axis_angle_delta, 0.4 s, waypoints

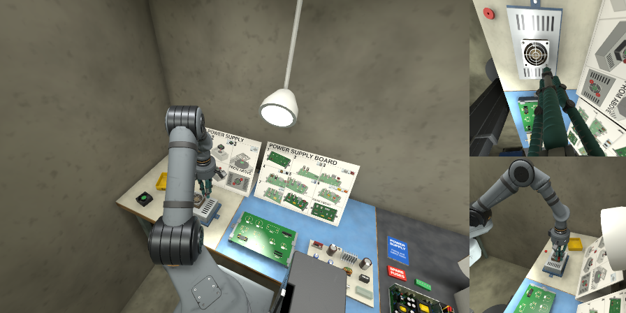R 356 -429 119, 1 0 -100, 69 -73 0, 20. Base. Camera -25 92 886, 32 -69 -65, -91 -42 0

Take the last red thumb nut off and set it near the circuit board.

position: -6.4 -0.7 -3.7; rotation: 0.00 0.01 -1.00 49.3; gripper: 1.0
base: 0.0 0.0 0.0
